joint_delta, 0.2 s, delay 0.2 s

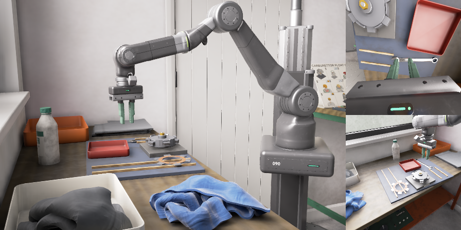R joints 58 52 50 0 78 79, 349 -588 101, 0 0 -100, 69 -73 0, 23. Torso joints 310. Camera 1455 -118 312, -95 -26 -16, -26 97 -1

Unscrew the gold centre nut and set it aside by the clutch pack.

R428417654498427726500
